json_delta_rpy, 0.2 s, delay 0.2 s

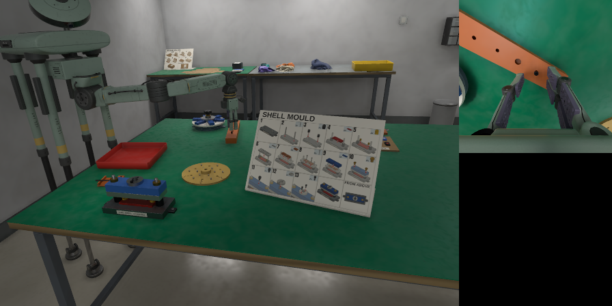R 734 445 76, 0 0 -100, 86 -52 0, 43. Base. Camera 1608 -820 552, -53 76 -38, 83 56 -5

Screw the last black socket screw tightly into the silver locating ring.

{"arm": {"position": {"x": 0.0, "y": 0.1, "z": -5.1}, "grip": 0.18}}
